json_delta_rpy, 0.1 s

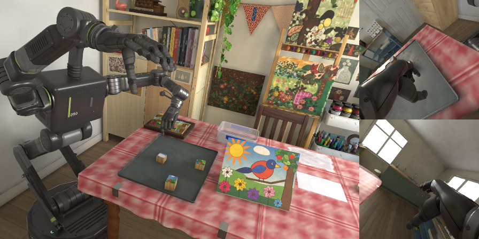R 749 -242 551, 63 8 -77, 76 15 63, 96, tips 15 -12 123, 21 106 124, 4 106 125, -13 107 122, -28 104 102. L 400 317 87, -2 0 -100, -21 98 0, 28, tips 15 -17 125, 15 -76 126, 7 -43 74, -10 -40 66, -21 -39 60. Base. Camera 1106 -657 702, -49 77 -41, 80 58 12

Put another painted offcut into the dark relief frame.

{"left": {"position": {"x": 17.4, "y": -25.0, "z": 0.3}, "grip": 0.30}}
